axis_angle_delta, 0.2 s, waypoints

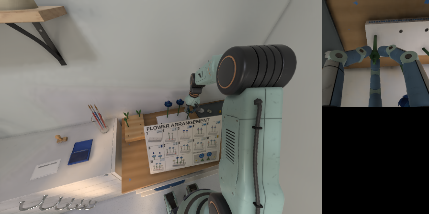R 474 -147 940, 0 0 -100, 61 79 0, 13, tips 0 -16 146, 12 6 146, -13 7 146. Base. Camera 50 187 1509, 66 -20 -72, -28 -96 0

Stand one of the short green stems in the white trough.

position: 0.0 0.0 -0.1; gripper: 0.0; thumb: 0.0 0.0 0.0; index: 0.0 0.0 0.0; middle: 0.0 0.0 0.0
